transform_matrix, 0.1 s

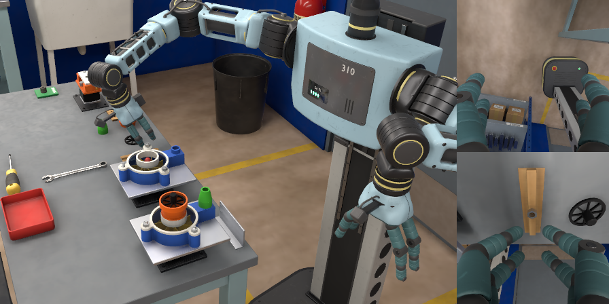R 383 -427 910, -40 9 -91, -21 -98 0, 22, tips 18 -19 131, 19 19 131, -19 19 131, -19 -19 131. L 372 333 1046, 0 0 -100, 0 -100 0, 112, tips 19 66 131, 19 -66 131, -19 -66 131, -19 66 131. Base. Camera 1029 686 1682, -55 -64 -54, -77 64 3
right matrix: 0.891 -0.212 -0.401 0.383 -0.193 -0.977 0.089 -0.427 -0.411 -0.002 -0.912 0.910; gripper: 0.022; thumb: 0.018 -0.019 0.131; index: 0.019 0.019 0.131; middle: -0.019 0.019 0.131; ring: -0.019 -0.019 0.131
left matrix: 1.000 0.001 -0.003 0.372 0.001 -1.000 -0.001 0.333 -0.003 0.001 -1.000 1.046; gripper: 0.112; thumb: 0.019 0.066 0.131; index: 0.019 -0.066 0.131; middle: -0.019 -0.066 0.131; ring: -0.019 0.066 0.131
base: 0.000 0.000 0.000

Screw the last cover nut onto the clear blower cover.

right matrix: 0.893 -0.212 -0.397 0.383 -0.193 -0.977 0.087 -0.427 -0.406 -0.001 -0.914 0.905; thumb: 0.018 -0.019 0.130; index: 0.019 0.020 0.131
left matrix: 1.000 0.001 -0.003 0.372 0.001 -1.000 -0.002 0.333 -0.003 0.002 -1.000 1.046
